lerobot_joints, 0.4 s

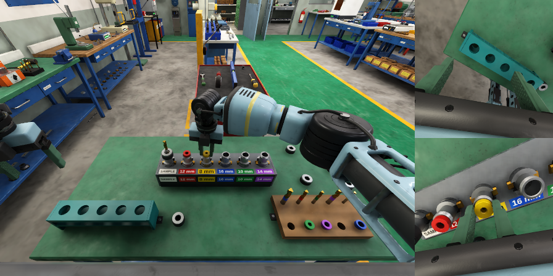R joints 91 5 -91 66 -95 86 -109, 512 3 148, 1 1 -100, -17 -99 -1, 27. L joints 88 81 -70 114 -87 101 -127, 352 439 261, 1 1 -100, 35 -94 0, 90. Torso joints 519. Base. Head 0 42. Camera 92 0 600, 74 0 -67, 0 -100 0
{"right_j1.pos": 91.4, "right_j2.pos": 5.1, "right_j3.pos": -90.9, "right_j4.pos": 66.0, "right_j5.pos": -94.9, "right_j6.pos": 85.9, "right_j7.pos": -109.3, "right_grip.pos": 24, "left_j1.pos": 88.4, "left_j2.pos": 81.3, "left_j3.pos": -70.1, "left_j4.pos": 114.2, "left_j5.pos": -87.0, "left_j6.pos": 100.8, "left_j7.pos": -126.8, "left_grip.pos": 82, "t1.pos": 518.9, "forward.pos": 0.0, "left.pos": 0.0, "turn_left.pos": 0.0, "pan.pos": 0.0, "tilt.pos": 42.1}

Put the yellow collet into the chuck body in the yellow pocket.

{"right_j1.pos": 91.3, "right_j2.pos": 5.2, "right_j3.pos": -90.9, "right_j4.pos": 66.1, "right_j5.pos": -95.0, "right_j6.pos": 85.7, "right_j7.pos": -109.2, "right_grip.pos": 40, "left_j1.pos": 88.4, "left_j2.pos": 81.3, "left_j3.pos": -70.1, "left_j4.pos": 114.2, "left_j5.pos": -87.0, "left_j6.pos": 100.8, "left_j7.pos": -126.8, "left_grip.pos": 82, "t1.pos": 518.7, "forward.pos": -0.1, "left.pos": -0.1, "turn_left.pos": 0.0, "pan.pos": 0.0, "tilt.pos": 42.1}
